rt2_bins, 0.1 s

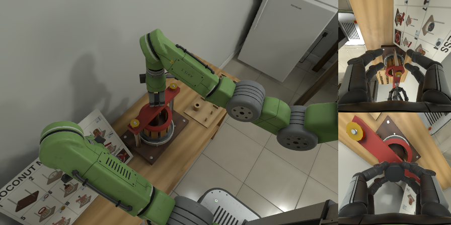R 603 -62 277, 0 0 -100, -73 69 0, 23, tips 20 -19 145, 18 20 145, -18 21 145, -18 -21 145. L 571 222 295, 11 -26 -96, 99 2 11, 50, tips 19 33 146, 18 -33 146, -18 -34 146, -18 33 146. Base. Camera 293 300 928, 30 -45 -84, -78 -62 5

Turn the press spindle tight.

0 128 128 128 128 128 86 237 128 128 128 128 128 128 128 128 128 128 128 128 128 128 128 128 128 128 154 128 128 128 128 128 128 128 128 128 128 128 128 128 128 128
